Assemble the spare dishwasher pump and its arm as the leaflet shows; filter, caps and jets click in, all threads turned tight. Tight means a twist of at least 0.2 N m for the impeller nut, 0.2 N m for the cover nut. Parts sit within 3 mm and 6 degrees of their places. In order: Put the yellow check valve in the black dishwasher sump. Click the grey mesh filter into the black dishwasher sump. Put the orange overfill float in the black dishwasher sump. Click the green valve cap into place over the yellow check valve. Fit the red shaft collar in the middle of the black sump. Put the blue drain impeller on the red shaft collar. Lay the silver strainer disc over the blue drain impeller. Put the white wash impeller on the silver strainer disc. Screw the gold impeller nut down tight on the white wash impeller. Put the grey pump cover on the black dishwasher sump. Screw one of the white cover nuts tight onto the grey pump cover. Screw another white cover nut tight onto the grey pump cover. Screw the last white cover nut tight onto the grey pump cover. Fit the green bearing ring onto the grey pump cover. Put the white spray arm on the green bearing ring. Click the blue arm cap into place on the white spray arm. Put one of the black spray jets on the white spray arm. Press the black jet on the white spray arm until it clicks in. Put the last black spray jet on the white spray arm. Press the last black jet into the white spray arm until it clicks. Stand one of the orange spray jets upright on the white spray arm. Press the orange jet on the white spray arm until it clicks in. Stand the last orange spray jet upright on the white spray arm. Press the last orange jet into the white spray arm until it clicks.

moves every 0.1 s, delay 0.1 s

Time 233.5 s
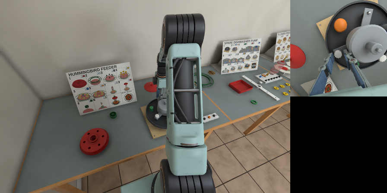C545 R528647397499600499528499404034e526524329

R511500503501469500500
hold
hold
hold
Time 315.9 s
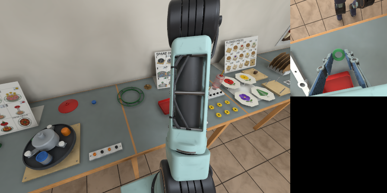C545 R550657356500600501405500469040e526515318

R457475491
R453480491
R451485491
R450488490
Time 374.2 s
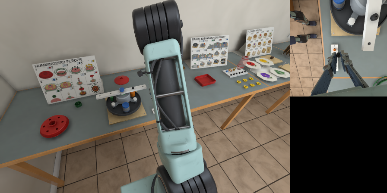C545 R515632394500600500447500585014e508517319

R453483501
R452484501500500500500
R452484501
R452485501
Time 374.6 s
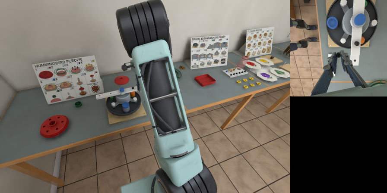C545 R494624395500600500447500585014e501517316

R452485501
R450486501
R450489501
R450494501
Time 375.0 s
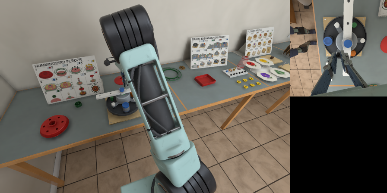C545 R473617396500600500447500585014e493520315

R455503501
R462514500
R474520500
R488519501
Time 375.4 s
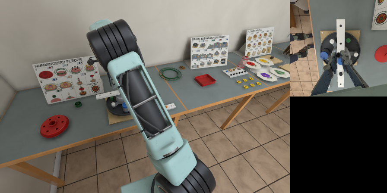C545 R453618396501600500447500585014e485527318

R497513501
R500506500
hold
R500500500
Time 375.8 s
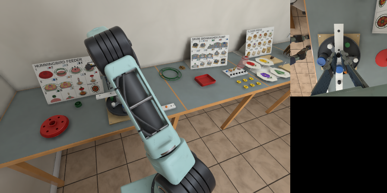C545 R450624397500600500447500585014e482530319

hold
hold
R499505500
R498510500
R498512500
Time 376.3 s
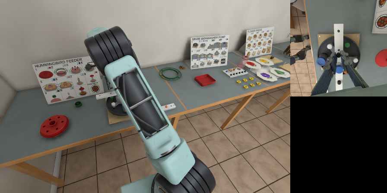C545 R450625397500600500447500585014e482530319

R499510500
R499507499
R498504499
R497502499
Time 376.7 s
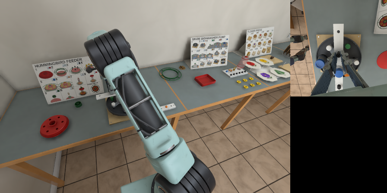C545 R449629397500600500447500585014e481532320

R496501499
hold
hold
R499500500
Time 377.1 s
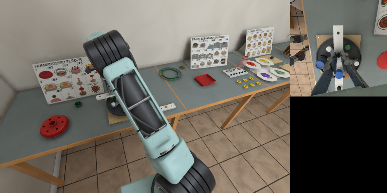C545 R448629397500600500447500585014e481532320

R500498500500501500531
hold
R500499500500500500500
hold
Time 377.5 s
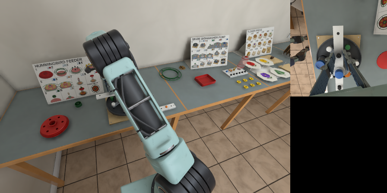C545 R448629396500600500447500585033e481532320

hold
hold
R501499500
R500493500
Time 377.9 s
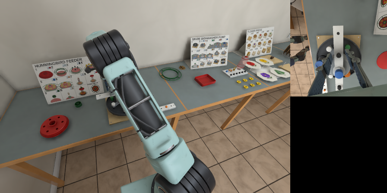C545 R448629396500600500447500585045e481532320

R500488500501500500500
R501487498504500503500
R502489496509500506500
R504494495512500508500
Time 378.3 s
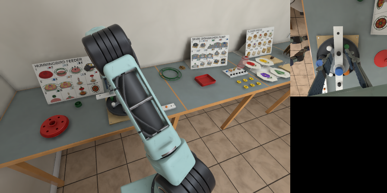C545 R449624396497600505447494585045e482528317

R505498494514500509500
R504501493515500510500
R504502493515500510500
R504503493515501510500
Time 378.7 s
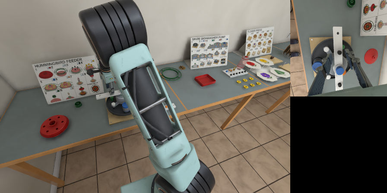C545 R450624393483595526450469581045e489515306

R504503494515500510500
R504504495515500510500
R505504496514500509500
R505505496513500508500
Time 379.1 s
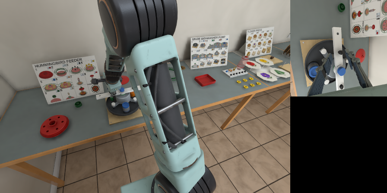C545 R452626390471583547456445571045e499508300

R504504496512500508500
R502503497512500508500
R501503497513500509500
R500505496514500510500
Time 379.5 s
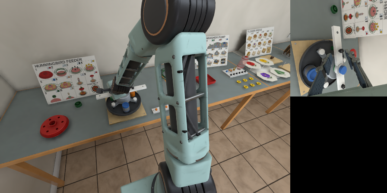C545 R454628389463569562464428559045e515508307

R501506496515500511500
R501506497516499511500
R501507497516499511500
R501508497515500511500
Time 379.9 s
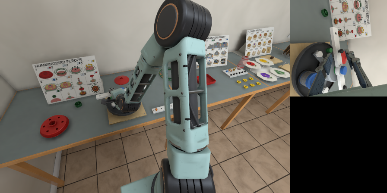C545 R454630387453546575475411540045e522517320

R501508498515500510500
R501509499516500510500
R501509500516500510500
R501510500515500510500
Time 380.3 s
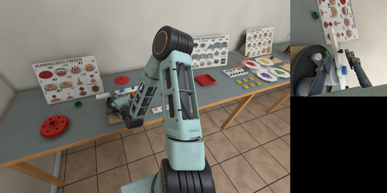C545 R455633386448521583490402518045e523535337

R500509499513500508500
R500507499510500506500
R500504499506500503500
hold
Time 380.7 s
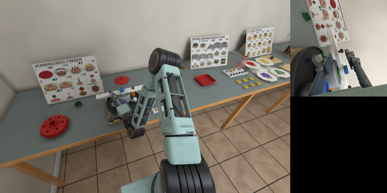C545 R455636385447501585501400501045e520554347

R500500500
hold
R499500502
R496499507
R493499512
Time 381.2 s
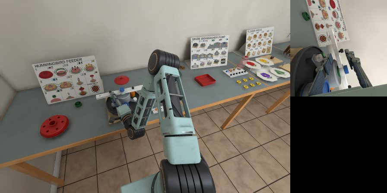C545 R455636386447500585501400500045e520556348

R492500514
R492500515
R492500514
R493501511
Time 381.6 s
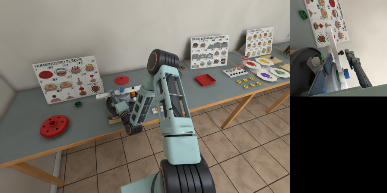C545 R452636392447500585501400500045e519555348

R495501506
R498500502500500500460
R499500501500500500460
R499500501500500500460
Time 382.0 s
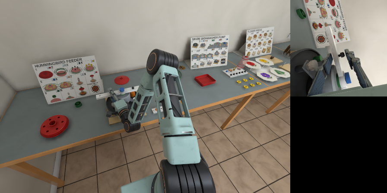C545 R450636395447500585500400500045e519556348

R500500500499500500462
R500500499
hold
hold
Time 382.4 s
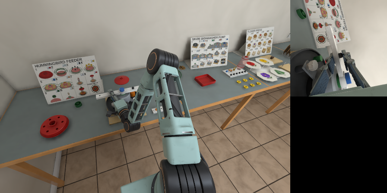C545 R450636395447501585500400501025e519555348

hold
R501499499501500500500
R501499499501500500508
R500499500
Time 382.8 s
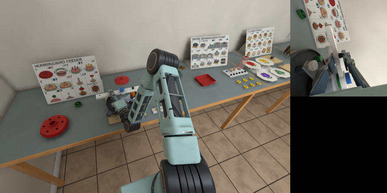C545 R450636395447500585501400501024e519555348

hold
hold
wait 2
R500500500500500500521
hold
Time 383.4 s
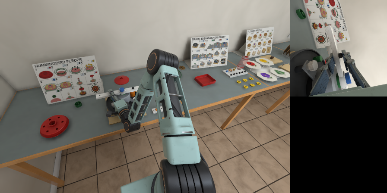C545 R450636395447500585501400500025e519555348

hold
hold
hold
hold
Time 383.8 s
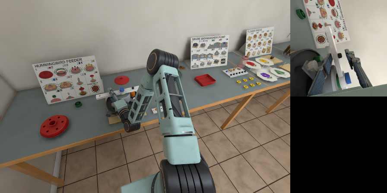C545 R450636395447500585501400500046e519556348

R502500497
R506500491
R510499485499500499500
R513497481497500498500
